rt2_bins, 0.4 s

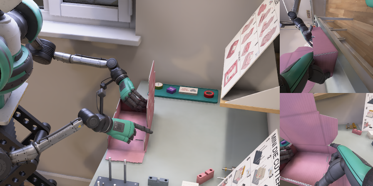R 465 3 845, 14 68 -72, 98 -21 -1, 96, tips 25 -39 106, 21 133 108, 6 34 83, -9 31 78, -19 32 73. L 511 211 826, 77 -14 -63, 15 99 -3, 5, tips 13 -35 124, 21 -55 124, 4 -55 126, -12 -56 122, -28 -59 109. Base. Camera 504 -1256 1704, 0 88 -48, 100 1 2

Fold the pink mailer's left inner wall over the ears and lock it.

0 128 128 128 128 128 128 0 128 128 128 128 128 128 128 128 128 128 128 128 128 128 128 129 128 132 131 161 129 255 127 131 129 128 127 128 128 127 129 128 128 128 128 127 129 128 128 128
